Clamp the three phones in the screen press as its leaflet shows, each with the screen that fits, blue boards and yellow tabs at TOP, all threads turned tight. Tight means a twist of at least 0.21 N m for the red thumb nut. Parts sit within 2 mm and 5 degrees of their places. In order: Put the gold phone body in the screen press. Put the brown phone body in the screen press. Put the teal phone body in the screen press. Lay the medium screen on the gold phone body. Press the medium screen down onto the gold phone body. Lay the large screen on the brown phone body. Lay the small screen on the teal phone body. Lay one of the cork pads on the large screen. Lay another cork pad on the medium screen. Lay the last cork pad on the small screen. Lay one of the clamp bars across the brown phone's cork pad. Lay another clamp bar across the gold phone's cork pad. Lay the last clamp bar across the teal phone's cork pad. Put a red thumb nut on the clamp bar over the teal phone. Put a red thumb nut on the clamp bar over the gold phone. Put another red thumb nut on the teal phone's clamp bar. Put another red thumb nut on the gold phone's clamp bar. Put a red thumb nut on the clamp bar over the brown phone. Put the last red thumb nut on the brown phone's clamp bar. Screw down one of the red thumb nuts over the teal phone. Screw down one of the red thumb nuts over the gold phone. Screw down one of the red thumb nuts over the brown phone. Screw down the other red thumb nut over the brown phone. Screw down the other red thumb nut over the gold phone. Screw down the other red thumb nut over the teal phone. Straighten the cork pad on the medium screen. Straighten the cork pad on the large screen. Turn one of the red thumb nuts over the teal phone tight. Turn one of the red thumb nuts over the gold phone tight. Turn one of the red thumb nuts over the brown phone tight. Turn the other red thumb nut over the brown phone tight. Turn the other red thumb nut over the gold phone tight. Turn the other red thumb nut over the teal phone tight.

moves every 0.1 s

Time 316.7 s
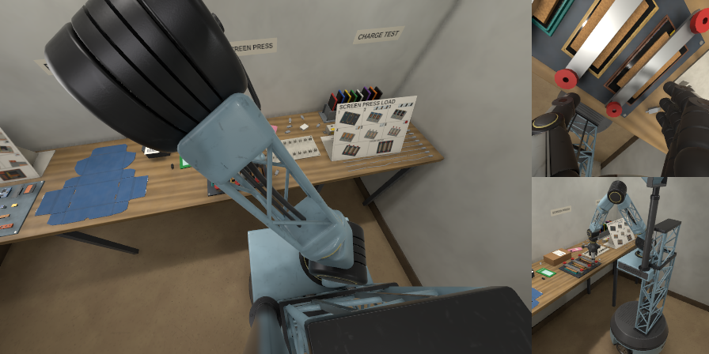C558 R487684369509599511561486578139t500418676i530580679m500580678r470580678e478523292

R484500495
R481500496
R480500499
R480500507
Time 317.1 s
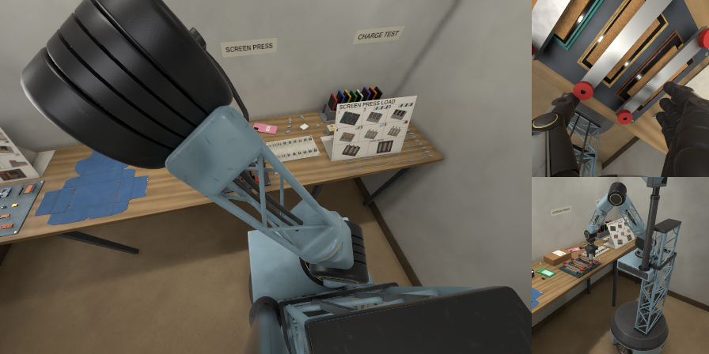C558 R479684368509599511560486578140t500417676i530580679m500580678r470580678e474524288

R481500514
R488500521t500501500
R497500524
R509500522t500504501
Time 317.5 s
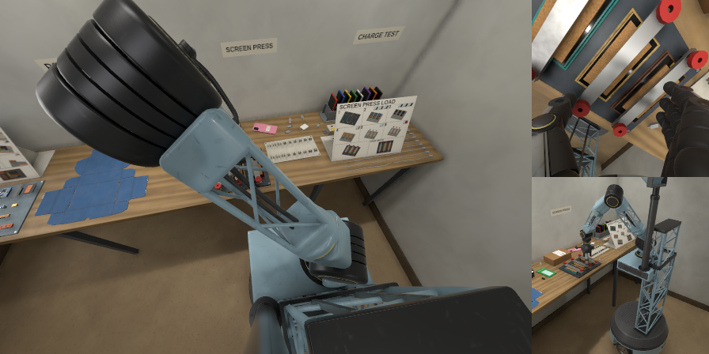C558 R475685376509599510561486578144t500412674i530580679m500580678r470580678e471528291

R518500518t500506502
R525500508t500508502
R529500497t500510503
R525501483t500506501
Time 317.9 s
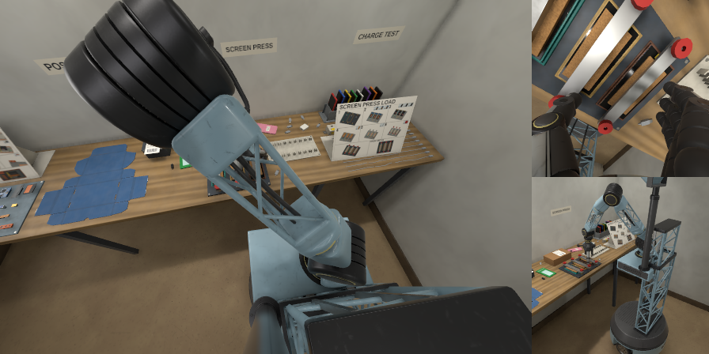C558 R484685378508599511563487577135t500422677i530580679m500580678r470580678e474527297

R515501477e509491490
R502500476t500498499
R492500477t500495499
R483500483t500491499
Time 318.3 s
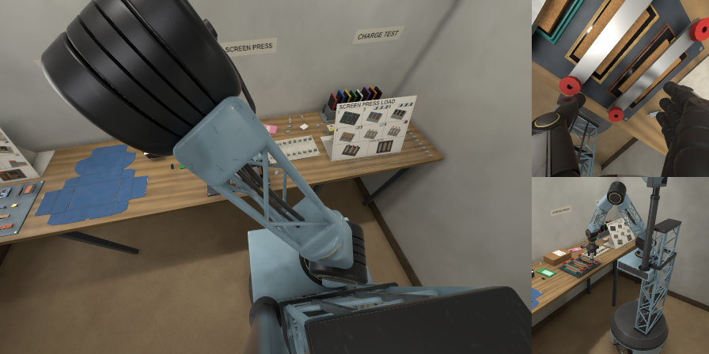C558 R484684369508599511561486578131t500426678i530580679m500580678r470580678e476524291

R476500492t500489498
R474500505t500489497
R479500516t500494498
R490500522
